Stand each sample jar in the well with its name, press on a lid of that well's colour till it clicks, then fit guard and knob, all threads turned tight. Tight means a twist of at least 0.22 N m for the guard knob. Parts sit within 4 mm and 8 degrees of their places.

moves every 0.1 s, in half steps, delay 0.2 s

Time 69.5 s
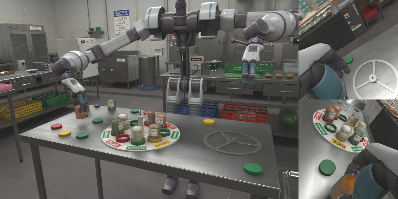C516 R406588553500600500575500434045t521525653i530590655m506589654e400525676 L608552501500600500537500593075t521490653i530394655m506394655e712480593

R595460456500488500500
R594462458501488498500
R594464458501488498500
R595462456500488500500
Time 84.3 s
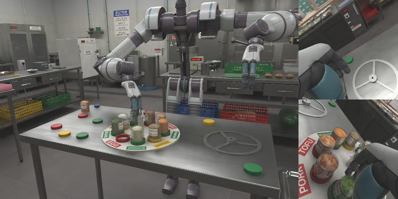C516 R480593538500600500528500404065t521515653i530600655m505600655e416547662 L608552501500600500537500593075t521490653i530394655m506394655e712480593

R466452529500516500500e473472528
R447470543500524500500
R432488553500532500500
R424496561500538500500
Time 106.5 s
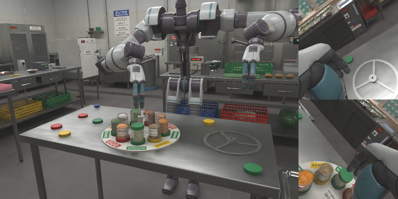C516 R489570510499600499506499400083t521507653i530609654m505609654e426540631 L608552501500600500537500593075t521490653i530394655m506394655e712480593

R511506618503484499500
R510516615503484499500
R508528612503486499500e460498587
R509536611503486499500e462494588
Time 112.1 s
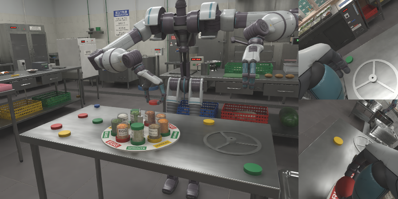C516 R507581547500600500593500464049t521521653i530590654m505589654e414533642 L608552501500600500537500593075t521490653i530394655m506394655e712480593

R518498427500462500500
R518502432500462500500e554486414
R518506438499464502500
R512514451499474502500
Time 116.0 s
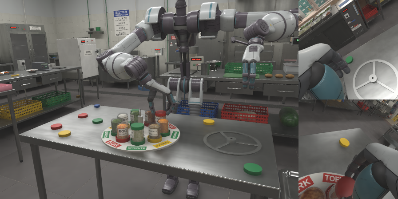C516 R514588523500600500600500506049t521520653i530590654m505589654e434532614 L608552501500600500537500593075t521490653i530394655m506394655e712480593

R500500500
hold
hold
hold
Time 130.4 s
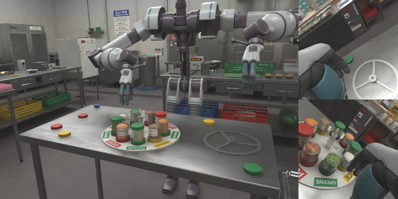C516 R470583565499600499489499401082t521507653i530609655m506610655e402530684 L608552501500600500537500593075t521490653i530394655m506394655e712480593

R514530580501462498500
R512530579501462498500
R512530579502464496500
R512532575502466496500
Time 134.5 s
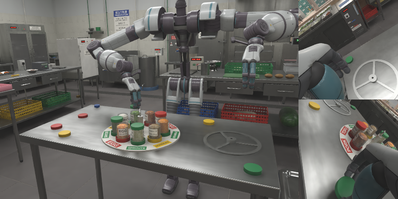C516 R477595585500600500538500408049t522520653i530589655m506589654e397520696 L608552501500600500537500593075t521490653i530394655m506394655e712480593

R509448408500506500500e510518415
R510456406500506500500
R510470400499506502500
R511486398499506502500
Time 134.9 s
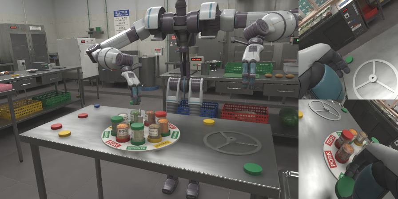C516 R478584566500600500534500406049t522520653i530589655m506589654e400525679 L608552501500600500537500593075t521490653i530394655m506394655e712480593

R511496403500506500500
R509502413498506499500
R505512437
R503520462497502501500
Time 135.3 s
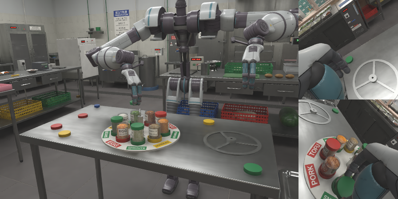C516 R481581545500600501530501405049t522520653i530589655m506589654e406531661 L608552501500600500537500593075t521490653i530394655m506394655e712480593

R500516485
hold
hold
hold
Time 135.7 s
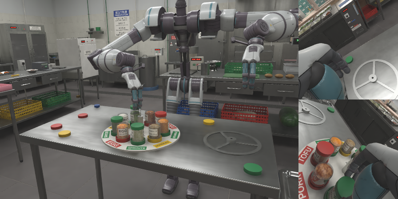C516 R482584538500600500529500404049t522520653i530589655m506589654e409533657 L608552501500600500537500593075t521490653i530394655m506394655e712480593

R498504499
R499508497
R498514499
R498518499
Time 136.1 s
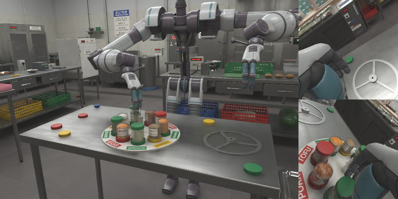C516 R481584537500600500529500404049t522520653i530589655m506589654e409534657 L608552501500600500537500593075t521490653i530394655m506394655e712480593

R498518499e500500500
R500516500
R500514500
R500512500
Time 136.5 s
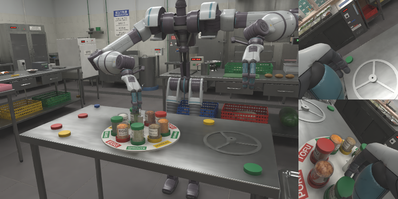C516 R481588537500600500529500404049t522520653i530589655m506589654e409534657 L608552501500600500537500593075t521490653i530394655m506394655e712480593

hold
hold
hold
R500514500
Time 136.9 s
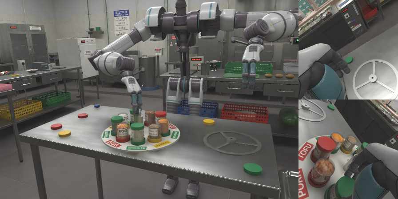C516 R481589537500600500529500404049t522520653i530589655m506589654e409534658 L608552501500600500537500593075t521490653i530394655m506394655e712480593

R499522502
R499526502
R499532502
R500534500
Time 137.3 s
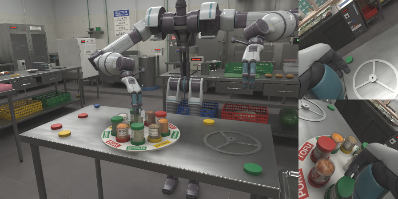C516 R481590537500600499529499404049t521520653i530589655m506589654e409535658 L608552502500600500537500593075t521490653i530394655m506394655e712480593

R499534502
hold
R498528504
R499518502
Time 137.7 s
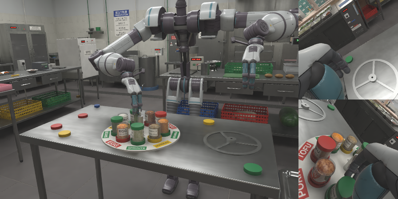C516 R481590537500600499529499404049t521519653i530588654m506588653e410535658 L608552502500600500537500593075t521490653i530394655m506394655e712480593

R499504502
R499494502
R499488502
R499484502
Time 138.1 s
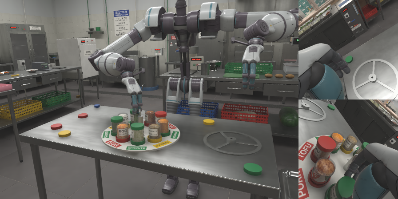C516 R481590537500600500529500404049t521519653i530588654m506588653e409535658 L608552501500600500537500593075t521490653i530394655m506394655e712480593

R499484502
hold
hold
hold
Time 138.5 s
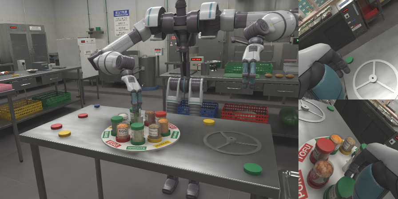C516 R481587537500600499529499404049t521519653i530588654m506588654e409534658 L608551501500600500537500593075t521490653i530394655m506394655e712480593

hold
R501508503t502529495i499482496m500491498
R501516503t501510499i500494499m500497499
Rt500499500i500501500m501500500
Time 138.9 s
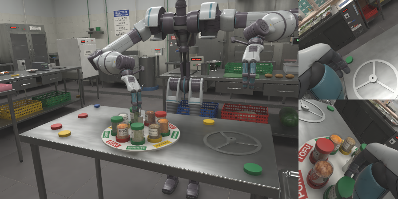C516 R481588537500600499529499404049t521519653i530589655m506588654e409534658 L608552501500600500537500593075t521490653i530394655m506394655e712480593

R500508500m500501500
R498502499t500499500
R500498500i500501500m500501500
R500494500t500498500i500503500m500503500
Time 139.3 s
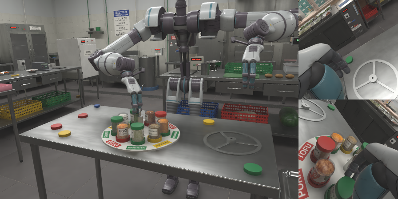C516 R481590537500600500529500404054t521516653i530590655m505590654e409535658 L608552501500600500537500593075t521490653i530394655m506394655e712480593

R500490500t500496500i500509500m500508500
R496478498t500494499i500511499m500511500
R490466498t500493500i499512500m500512501
R473462493t500492500i499511500m500512500
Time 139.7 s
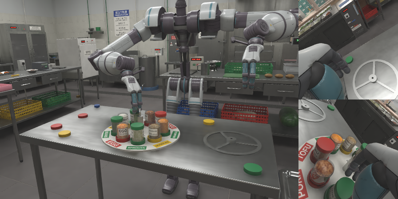C516 R481587537500600500529500404065t521513653i530598655m505597654e409534658 L608552501500600500537500593075t521490653i530394655m506394655e712480593

R451464488500498500500t501495500e480466502
R423476478500496500500t501499500e477462508
R403490474501496498500
R392498469501496498500
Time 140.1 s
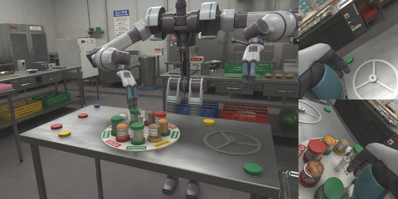C516 R471580534499600500530500405083t521506653i530609655m505609654e405528658 L608552501500600500537500593075t521490653i530394655m506394655e712480593

R391502471500496500500
R389504470500496500500
R391506471500496500500
R393516470500496500500
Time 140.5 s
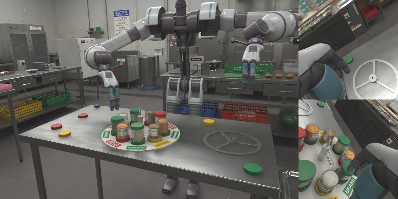C516 R448580528500600500533500406082t522507653i530609655m505609654e403523660 L608552501500600500537500593075t521490653i530394655m506394655e712480593

R393526470499496502500
R395534470499496502500e505498478
R395534470499496502500
R395534470499496502500
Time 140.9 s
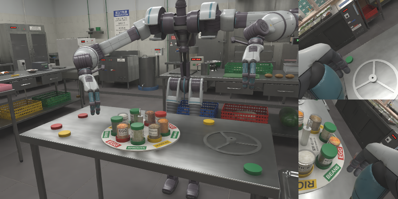C516 R425585522501600500536500407082t522507653i530609655m505609654e403522657 L608552501500600500537500593075t521490653i530394655m506394655e712480593

R397536471500496500500
R403536474
R414538476499498502500
R438538482
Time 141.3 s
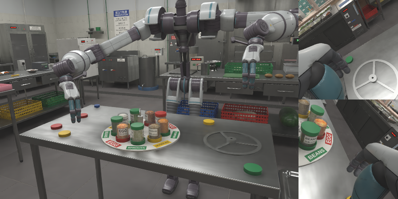C516 R404592515501600500539500408082t522507653i529609655m505609654e407524648 L608552501500600500537500593075t521490653i530394655m506394655e712480593

R463534489501498503500
R485520496
hold
R499500502
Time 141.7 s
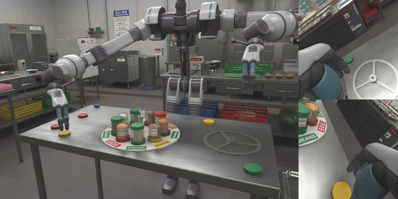C516 R394599513501600501541500409082t522507653i529609655m505609654e411526641 L608552501500600500537500593075t521490653i530394655m506394655e712480593

hold
hold
hold
R500510500t500504500i500497500m500496500
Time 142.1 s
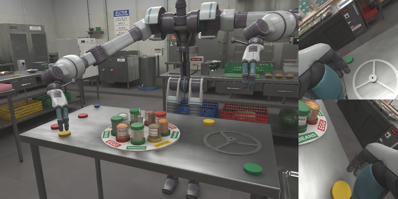C516 R394598513500600501540500408082t522507653i529609655m505609654e411526641 L608552501500600500537500593075t521490653i530394655m506394655e712480593

R500522500t500506500i500495500m500495500
R500530500m500495500
R499532497t500505500i500495500m500495500
R499532497t499504500i500495500m500495500
R501530498t499504500i500495500m500495500e507506494
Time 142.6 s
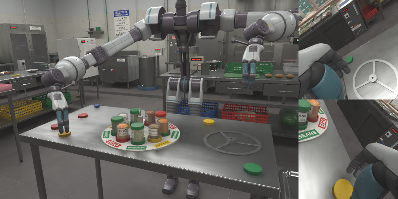C516 R394603513500600501540500408072t522512653i529604655m505604654e413528640 L608552501500600500537500593075t521490653i530394655m506394655e712480593

R500522500t500504500i500495500m500495500e503502497
R499514502t500504500i500495500m500495500e503502499
Rt500504500i500495500m500495500
Rt500504500i500495500m500495500
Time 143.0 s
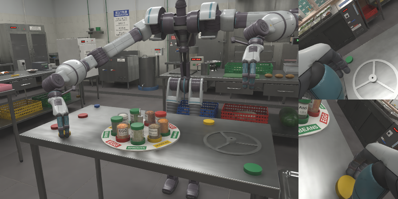C516 R394608512500600500540500408062t521517653i529599655m506598654e414529638 L608552501500600500537500593075t521490653i530394655m506394655e712480593

Rt500504500i500495500m500495500
Rt500504500i500495500m500495500
Rt501500500i500495500m501500500
Ri501495500m500501500
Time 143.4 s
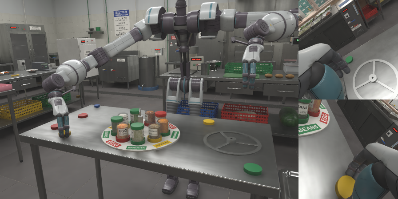C516 R394608513500600500540500408055t521519653i529595655m506592654e414529638 L608552501500600500537500593075t521490653i530394655m506394655e712480593

Ri501494500
Rt500508499i500496499m500497499
Rt501522497i500488498m500492499
Rt502534492i499480495m500489497
Rt503536491i499478494m500489497
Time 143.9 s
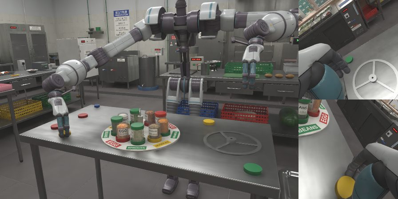C516 R394608513500600500540500408052t521520653i530592655m506591654e414529638 L608552501500600500537500593075t521490653i530394655m506394655e712480593

Rt503536491i499476494m501487496
hold
R498504499
R500498500
R504486502500498500500
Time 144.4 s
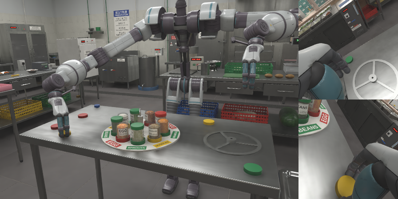C516 R394608513500600500540500408049t522522653i530592654m505591654e414529638 L608552501500600500537500593075t521490653i530394655m506394655e712480593

R512470503
R534456506499492502500
R556450511500486500500
R576448515500482500500
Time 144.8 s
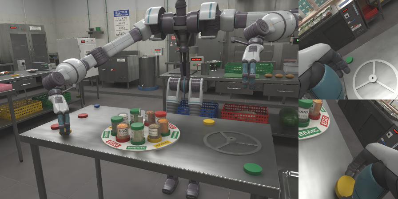C516 R397603513500600500543500410049t522522653i530592654m505591654e412527641 L608552501500600500537500593075t521490653i530394655m506394655e712480593

R588448518501480498500
R594452519501478498500e483486523
R594452519501478498500
R594450519501478498500
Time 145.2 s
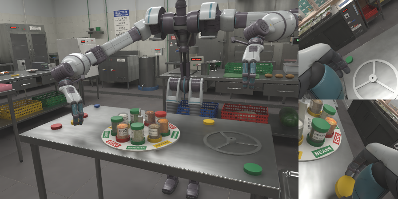C516 R415592517499600500555500416049t522522653i530592654m505591654e408525647 L608552501500600500537500593075t521490653i530394655m506394655e712480593

R596452519501478498500
R599460518501478498500
R601468517501478498500
R603482518501476498500e505500489
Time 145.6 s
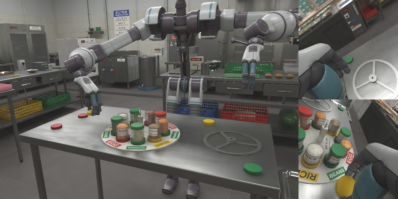C516 R435582521499600499567500426049t522522653i530592654m505591654e406523650 L608552501500600500537500593075t521490653i530394655m506394655e712480593

R605494519501476498500
R599504518501478498500
R588514518503480499500
R560518513501486498500
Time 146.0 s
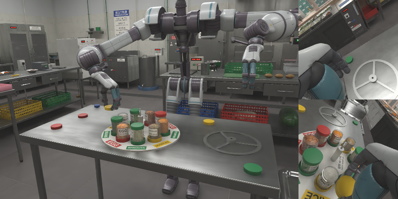C516 R456580525499600499579500438049t522522653i530592654m505591654e408525647 L608552501500600500537500593075t521490653i530394655m506394655e712480593

R536522507501490498500
R516518503
hold
R498502499
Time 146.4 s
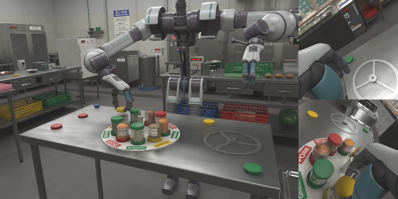C516 R466584527500600500583500445049t522522653i530592654m505591654e410528645 L608552501500600500537500593075t521490653i530394655m506394655e712480593

hold
hold
hold
R500504500
R497508501
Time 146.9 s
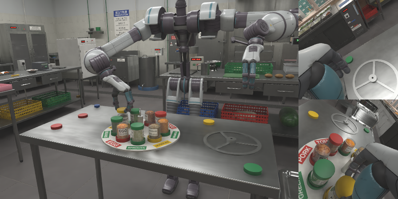C516 R466584527500600500583500445049t522522653i530592654m505591654e410528645 L608552501500600500537500593075t521490653i530394655m506394655e712480593

R497512501
R497516501
R500518500
R500518500
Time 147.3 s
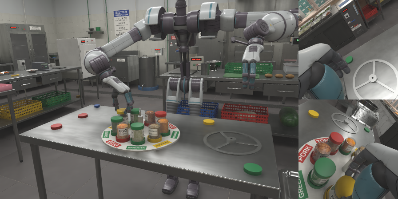C516 R465587527500600500583500445049t522522653i530592654m505591654e410529646 L608552501500600500537500593075t521490653i530394655m506394655e712480593

R500514500
R500512500
R500506500
hold
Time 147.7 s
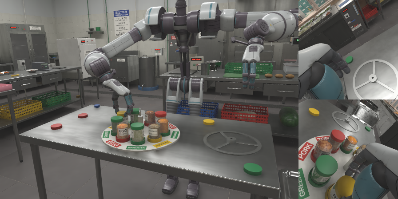C516 R465589527500600500583500445049t522522653i530591654m505590654e411530646 L608552501500600500537500593075t521490653i530394655m506394655e712480593

hold
R500514500
R500522500
R499528502e502504501
R499532502
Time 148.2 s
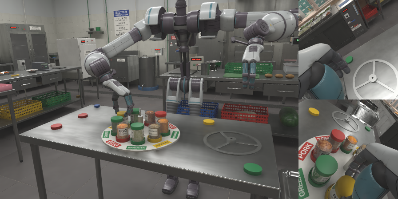C516 R465590527500600500583500445049t522522653i530591654m505590654e411530646 L608552502500600500537500593075t521490653i530394655m506394655e712480593

R497534501
R497536501
hold
R497532501
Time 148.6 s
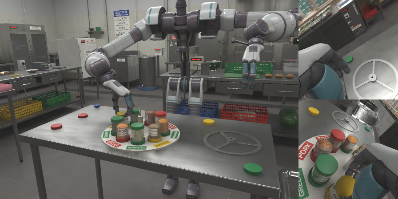C516 R465590527500600499583499445049t521521653i530591654m506590653e411530646 L608552502500600500537500593075t521490653i530394655m506394655e712480593

R497520501
R497506501
R497498501
R499490502
